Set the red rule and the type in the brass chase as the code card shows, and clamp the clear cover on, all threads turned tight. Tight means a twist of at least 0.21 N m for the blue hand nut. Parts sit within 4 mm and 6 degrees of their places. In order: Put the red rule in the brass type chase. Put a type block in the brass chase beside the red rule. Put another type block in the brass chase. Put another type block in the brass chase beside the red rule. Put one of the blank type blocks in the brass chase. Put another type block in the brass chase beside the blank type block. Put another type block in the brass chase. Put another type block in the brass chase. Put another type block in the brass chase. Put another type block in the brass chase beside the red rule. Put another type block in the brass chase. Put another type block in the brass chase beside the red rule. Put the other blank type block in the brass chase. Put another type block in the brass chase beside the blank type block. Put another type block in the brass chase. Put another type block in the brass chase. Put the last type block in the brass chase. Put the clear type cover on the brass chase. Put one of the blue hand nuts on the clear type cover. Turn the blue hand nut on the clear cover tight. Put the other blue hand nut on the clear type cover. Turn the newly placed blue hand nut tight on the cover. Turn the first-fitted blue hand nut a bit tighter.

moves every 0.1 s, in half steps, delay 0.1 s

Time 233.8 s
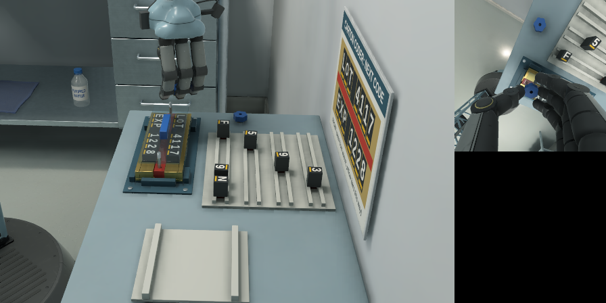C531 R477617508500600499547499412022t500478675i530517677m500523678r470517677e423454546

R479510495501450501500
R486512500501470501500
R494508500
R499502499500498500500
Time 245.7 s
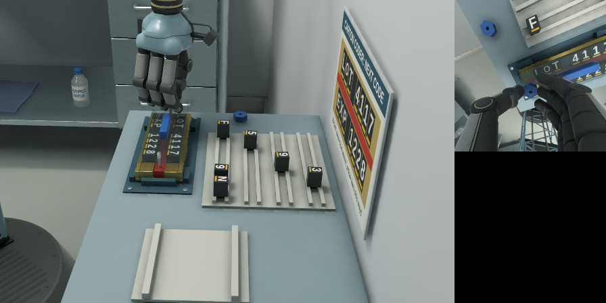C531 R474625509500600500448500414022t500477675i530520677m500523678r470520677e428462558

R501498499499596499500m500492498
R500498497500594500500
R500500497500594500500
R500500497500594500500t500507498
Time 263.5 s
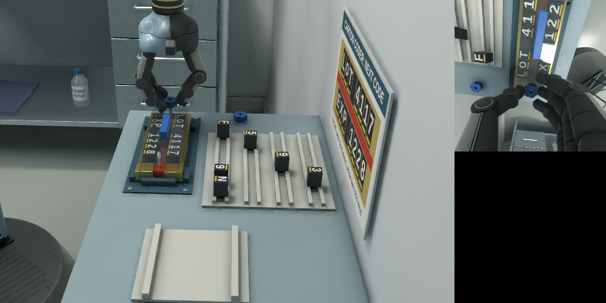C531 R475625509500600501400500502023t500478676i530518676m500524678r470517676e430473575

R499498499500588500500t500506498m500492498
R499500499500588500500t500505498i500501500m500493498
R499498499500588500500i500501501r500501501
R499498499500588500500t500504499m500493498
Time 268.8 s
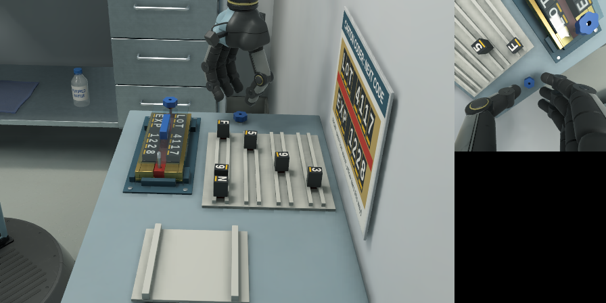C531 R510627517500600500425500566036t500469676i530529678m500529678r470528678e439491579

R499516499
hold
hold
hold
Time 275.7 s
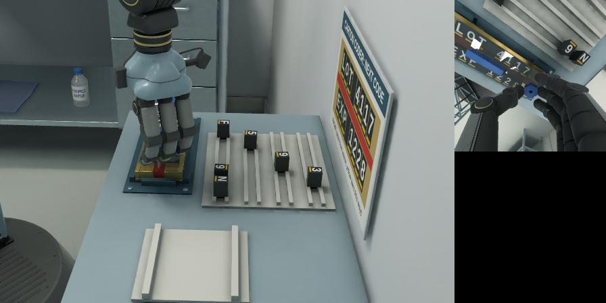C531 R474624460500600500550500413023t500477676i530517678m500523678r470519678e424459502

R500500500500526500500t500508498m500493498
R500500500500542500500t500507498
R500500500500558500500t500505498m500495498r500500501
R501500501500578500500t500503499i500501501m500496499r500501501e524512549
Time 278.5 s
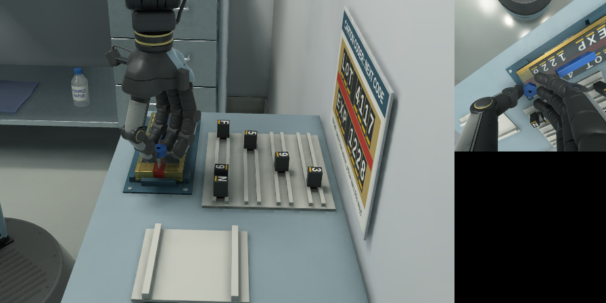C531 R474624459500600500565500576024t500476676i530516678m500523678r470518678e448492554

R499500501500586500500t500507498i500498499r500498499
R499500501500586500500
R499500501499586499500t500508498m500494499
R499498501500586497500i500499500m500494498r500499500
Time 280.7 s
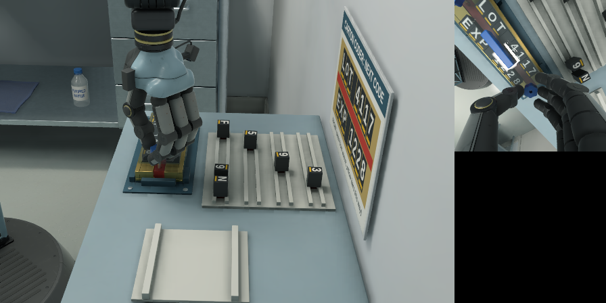C531 R474624460500600500580500441026t500476676i530518678m500525679r470520678e451504561

R499500499500418500500i500510500m500505499r500508500
R497498497500414500500m500502499
R499498499500414500500m500499500
R501500499500414500500
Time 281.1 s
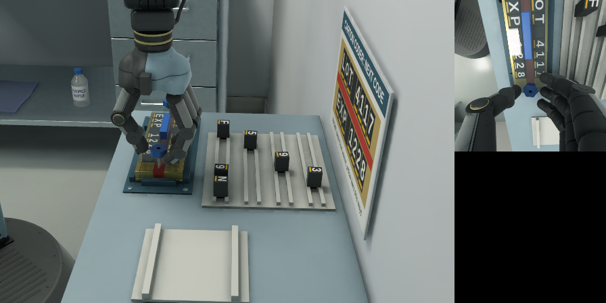C531 R474624460500600500600500495037t500470676i530527678m500530678r470527678e450501559

R501500499500412500500
R500500500500412500500
R500500500500414500500
R500500500499414501500e495480486
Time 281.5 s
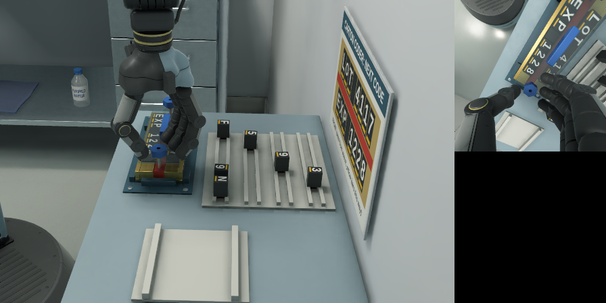C531 R474624459501600500583500556037t500469675i530528678m500529678r470528678e449495555

R501498499499414501500
R500498500501414501500
R499498499501414501500
R500500500500414500500
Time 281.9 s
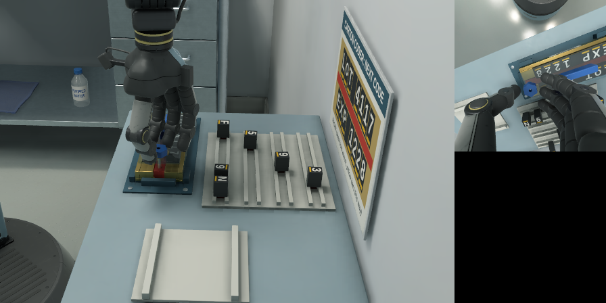C531 R474624459500600500534500594037t500469675i530528678m500529678r470528678e447490551

R501500501500412500500
R500500500500410500500
R501500499500410500500
R500500500500410500500e489476474
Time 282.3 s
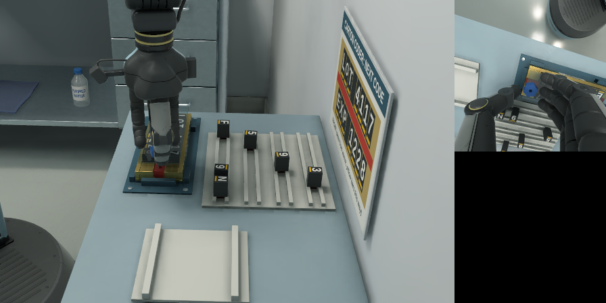C531 R474624459500600500471500596037t500469675i530528678m500529678r470528678e445483546

R501498501500410500500
R499500501500410500500
R500498500500408500500
R500500500500406500500
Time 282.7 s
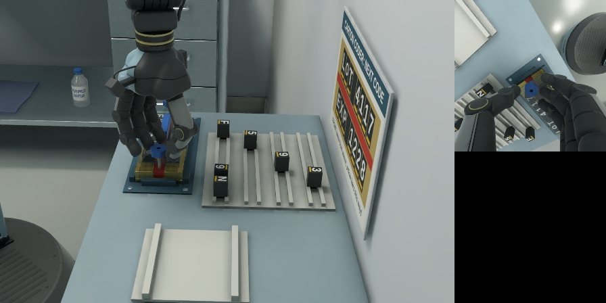C531 R474624460500600500418500558037t500469675i530528678m500529678r470528678e442478540

R500498500500406500500
R497500500501406501500
R499500501501404501500
R499500501500404500500
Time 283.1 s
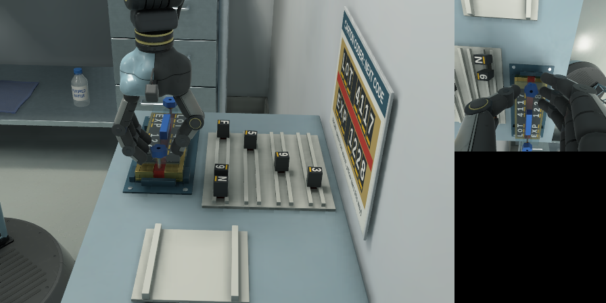C531 R474624460500600500400500492037t500469675i530528678m500529678r470528678e439471531

R500498500500402500500
R497500500500400500500
R499500501500398500500
R497500500500398500500
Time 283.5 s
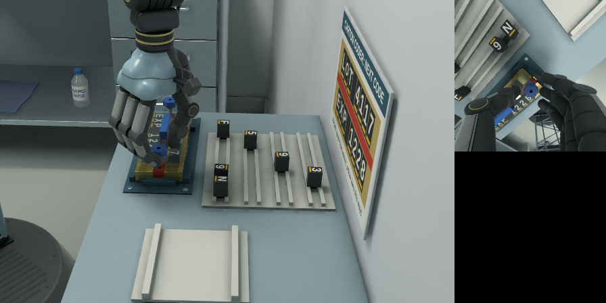C531 R474624460500600500430500428037t500469675i530528678m500529678r470528678e434466522

R499498499501412501500
R499500499501436501500
R500500500501464499500
R499498501501486499500
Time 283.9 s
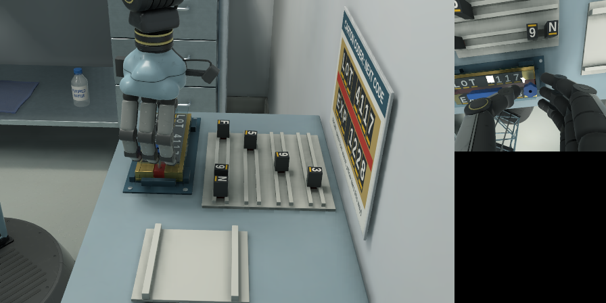C531 R474624460499600500486500401037t500469675i530528678m500529678r470528678e430463514

R499498501500498500500
hold
R500502500
R499502499500504500500t500503500i500497500m500496500r500496500
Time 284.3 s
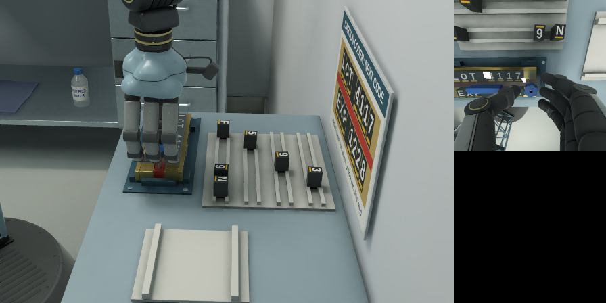C531 R474624460500600500493500400037t500469675i530528678m500529678r470528678e430462513

R499502499500506500500t500504500i500496500m500495500r500495500
R500502500500510500500i500496500m500495500
R500502500500516500500t500504500i500496500m500495500r500495500
R500500500500532500500t500504500i500496500m500496500
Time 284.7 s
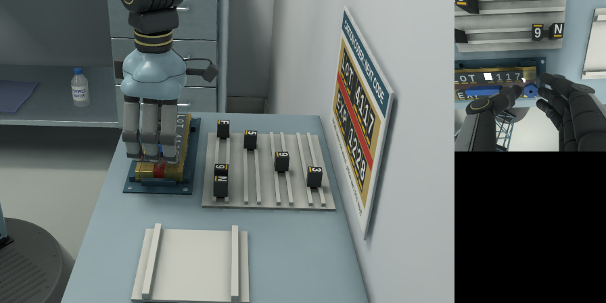C531 R474624460500600500488500401030t500472675i530525678m500525678r470524678e430462513

R501500501500554500500t500504500i500496500
R501500501500576500500t500499500i500501500m500499500r500499500
R501500501500590500500t500501500i500500499m500498499
R500500500500598500500t500505498i500499499m500495498r500497499
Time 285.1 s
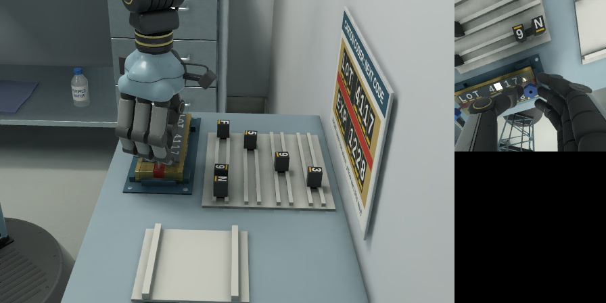C531 R474624460500600500453500412025t500475675i530521678m500524679r470521678e433465518

R501500501499600499500t500508497i500496499m500493498r500496499
R501500499499600499500
R501498499500598500500t500507498i500497500m500492498r500497499
R501500499500598500500i500498500
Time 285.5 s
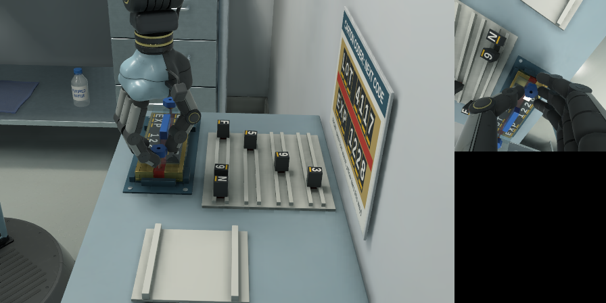C531 R474624460500600500406500465024t500477674i530520677m500524679r470518677e437469528

R501500499500596500500m500491498
R500498500500594500500r500498500
R499500499500594500500i500499500m500490497
R499500499499592499500
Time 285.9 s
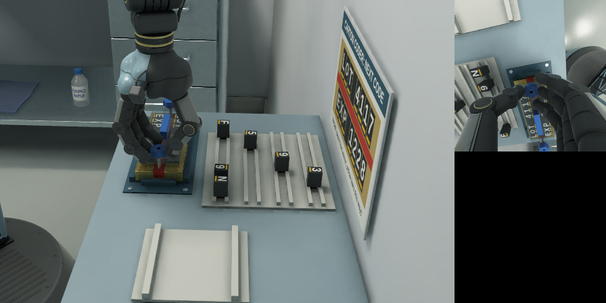C531 R474624460500600501406500534023t500478675i530518677m500524679r470516677e441476536

R500500500499590499500t500506499i500499500m500489497
R499500499500590500500i500499500
R500500500500590500500
R500500500500590500500m500491497
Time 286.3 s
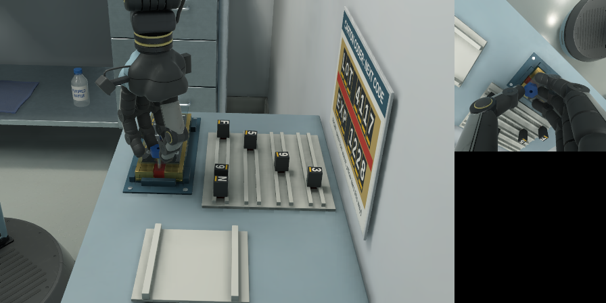C531 R474624459501600500447500585023t500478675i530517677m500524679r470515677e444482543

R500500500500590500500t500504499
R499500499500590500500t500503500i500501501m500492498r500501501
R500500500500590500500t500501500i500502501m500493498r500502501
R500500500500588500500t500501500i500502501
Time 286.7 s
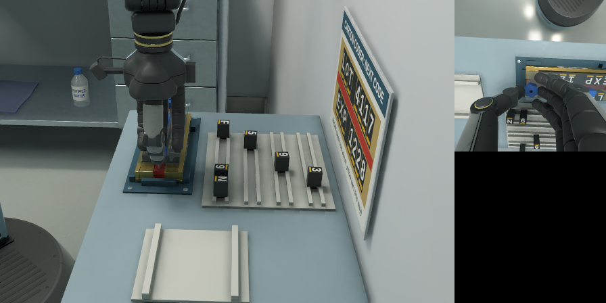C531 R474624459500600500510500599023t500477676i530517677m500524679r470515677e447488549

R500500500500588500500t500500499i500502500m500494498r500502500
R499502499500588500500
R497500500500586500500i500502500
R497500500500586500500t500503499i500501500
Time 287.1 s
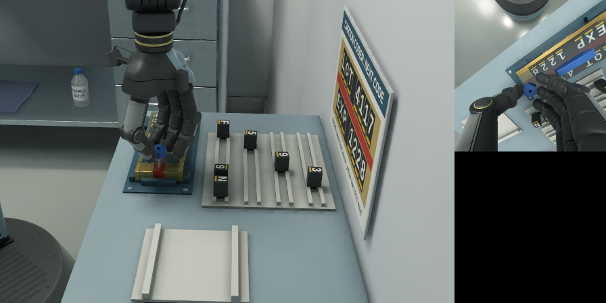C531 R474624459500600500568500573024t500475676i530519677m500523679r470517677e449494554

R497500500499588499500t500506499i500498500m500493498r500498500e507530521
R499500501499588499500t500509497i500496499m500492497r500497499
R499500501500586500500t500510497m500491497r500496499
R500500500501586499500t500508497r500498499
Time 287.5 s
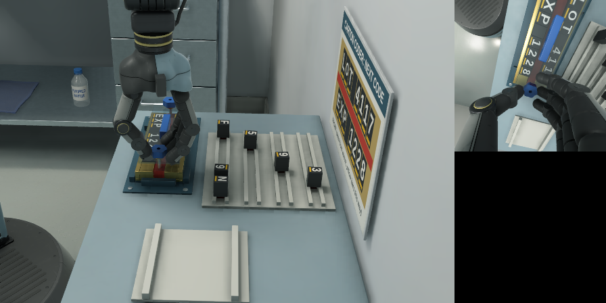C531 R474624459500600499598500518023t500476675i530518677m500523679r470516677e450500558

R500500500500586500500t500506498i500501500m500492498
R501500501500586500500t500504499m500493498r500501500
R501500501500582500500t500503499
R501500501500570500500r500502501e503518514
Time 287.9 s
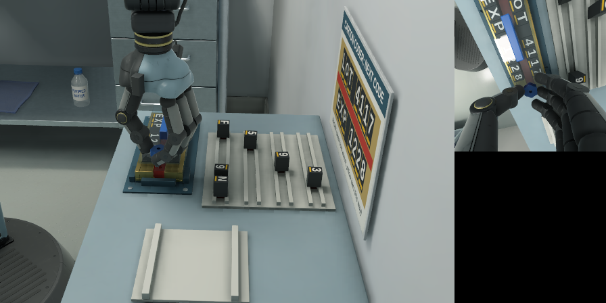C531 R474624459500600500590500457023t500477675i530517677m500523679r470514676e451504561

R501500501500554500500t500504499
R501500501500532500500t500505499
R500500500
hold
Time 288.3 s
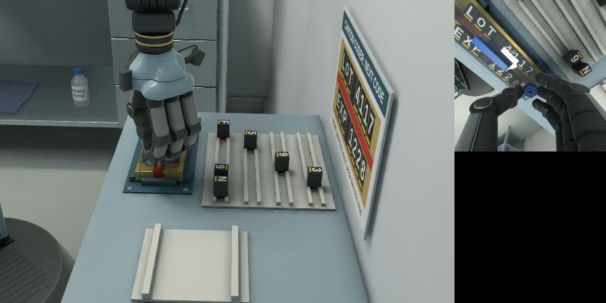C531 R474624460499600500566500425023t500476676i530518677m500522679r470516677e452507562

hold
R500500500500496500500t500502499m500496499
R500498500500492500500t500501500m500499500
R500498500500484500500t500499500m500501500
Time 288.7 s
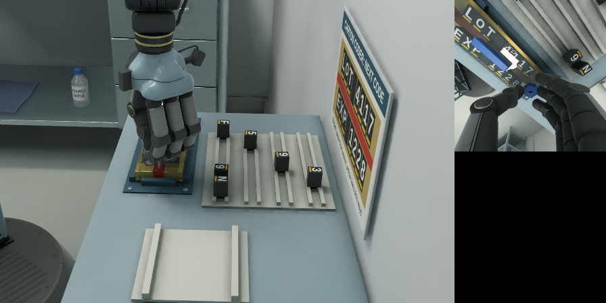C531 R474624460499600500566500425023t500476676i530518677m500523679r470516677e452507562

R500500500500476500500i500501500r500501500
R499500499500458500500t500499500i500502500m500501500r500502500
R499500499500438500500t500498500i500503500m500501500r500503500e497488494
R499498499500424500500t500495500i500505500m500504500r500505500
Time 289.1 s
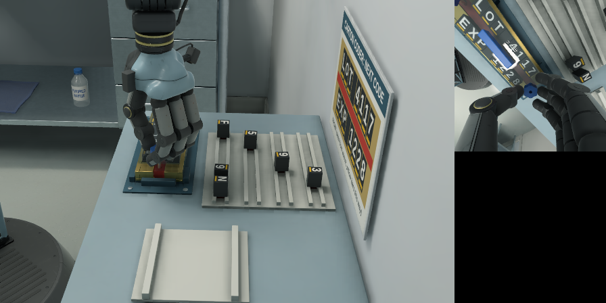C531 R474624460499600500579500439025t500475676i530518677m500524679r470517677e451506562

R499500499500418500500t500494500i500508501m500505500r500510501
R499500499500416500500i500507501
R499500499500414500500i500505501e496480487
R501498499501414501500t500499500i500503500m500501499r500504500
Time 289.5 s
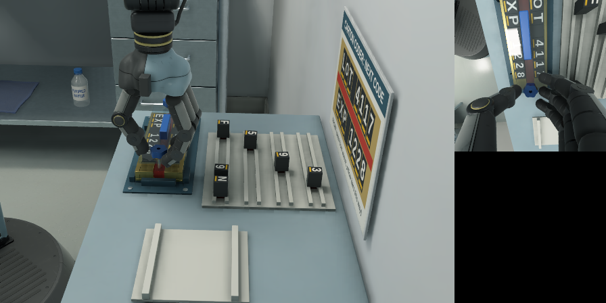C531 R474624459500600499600500493035t500470676i530525678m500528679r470525678e450501559

R501500499501414501500i500502500m500500499r500502500
R500500497500412500500
R499498499500412500500
R500498500500412500500e495478486
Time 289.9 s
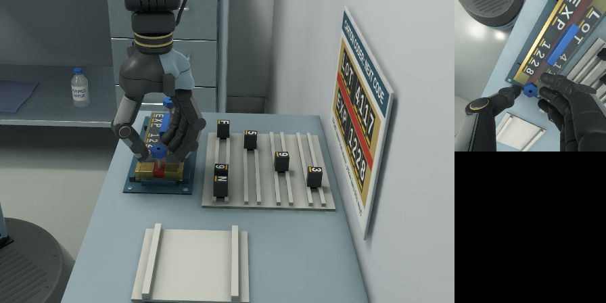C531 R474624459500600500585500553036t500469676i530528678m500528678r470528678e449496556

R500500500500414500500
R500502500500414500500
R500500500500414500500
R501498499500412500500
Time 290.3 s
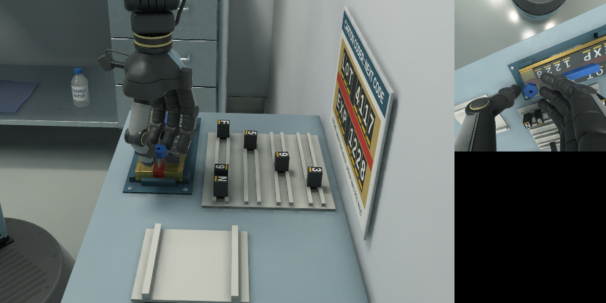C531 R474624459500600500536500593036t500469676i530528678m500528678r470528678e448491552

R503498500500412500500
R500500500500410500500
R499500501500410500500
R500498500500410500500
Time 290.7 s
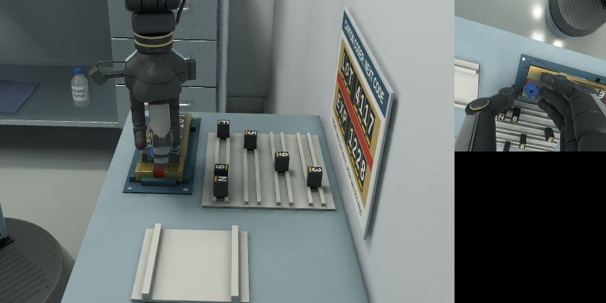C531 R474624459501600500472500596036t500469676i530528678m500528678r470528678e446485546

R500498500499408501500
R500500500499408501500e482466461
R500500500500410500500
R500500500501410501500
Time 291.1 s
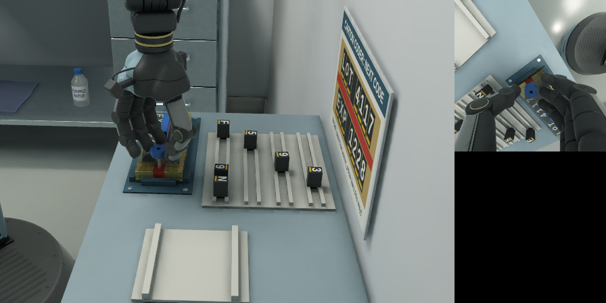C531 R474624460500600500419500558036t500469676i530528678m500528678r470528678e443478540

R500498503501408501500
R500500503500406500500
R500498500500404500500
R497500500500402500500
